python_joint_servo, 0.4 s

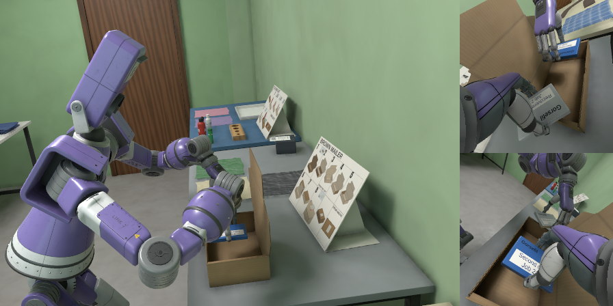R joints 75 37 -52 107 84 -77 -35, 442 -47 138, 1 1 -100, -1 100 1, 72, tips 15 5 124, 21 92 126, 4 92 125, -13 92 122. L joints 49 48 -24 125 59 -79 2, 441 157 137, 0 0 -100, -71 70 0, 72, tips 15 -4 125, 21 -91 126, 4 -91 125, -12 -91 121. Torso joints 444. Base. Camera 425 -1176 779, 4 94 -33, 99 -7 -9
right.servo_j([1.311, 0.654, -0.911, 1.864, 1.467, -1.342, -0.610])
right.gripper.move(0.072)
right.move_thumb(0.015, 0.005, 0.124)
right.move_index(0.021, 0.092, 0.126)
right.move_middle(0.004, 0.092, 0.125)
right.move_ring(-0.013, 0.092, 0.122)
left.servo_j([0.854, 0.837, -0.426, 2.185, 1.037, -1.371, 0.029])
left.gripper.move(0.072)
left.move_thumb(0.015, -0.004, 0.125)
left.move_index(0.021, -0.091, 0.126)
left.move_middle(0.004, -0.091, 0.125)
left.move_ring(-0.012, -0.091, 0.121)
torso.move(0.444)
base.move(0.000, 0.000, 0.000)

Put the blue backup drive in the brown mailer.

right.servo_j([1.312, 0.653, -0.911, 1.864, 1.466, -1.342, -0.608])
right.gripper.move(0.057)
right.move_thumb(0.016, 0.037, 0.120)
right.move_index(0.020, 0.074, 0.126)
right.move_middle(0.004, 0.081, 0.124)
right.move_ring(-0.013, 0.086, 0.122)
left.servo_j([0.854, 0.839, -0.424, 2.186, 1.039, -1.370, 0.029])
left.gripper.move(0.057)
left.move_thumb(0.014, -0.036, 0.121)
left.move_index(0.020, -0.074, 0.126)
left.move_middle(0.004, -0.080, 0.124)
left.move_ring(-0.012, -0.085, 0.121)
base.move(0.000, -0.012, 0.000)
